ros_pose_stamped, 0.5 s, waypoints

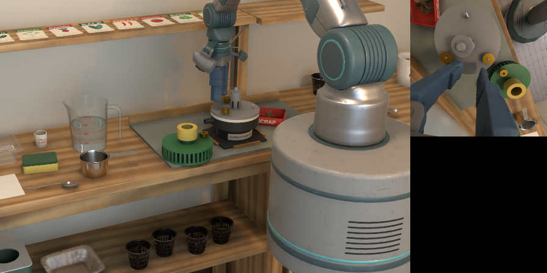R 631 187 148, 1 1 -100, -88 48 0, 33. Base. Camera -1252 515 867, 90 -14 -41, -15 -99 2
pose: {position: {x: 0.6314, y: 0.1868, z: 0.1475}, orientation: {x: -0.512, y: 0.859, z: 0.002, w: 0.006}}
gripper: {position: 0.0333}
base: {forward: 0.0000, left: 0.0000, turn_left: 0.000}

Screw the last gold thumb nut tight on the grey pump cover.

pose: {position: {x: 0.5523, y: 0.2270, z: 0.1333}, orientation: {x: -0.786, y: 0.618, z: 0.003, w: 0.003}}
base: {forward: 0.0001, left: 0.0000, turn_left: 0.000}
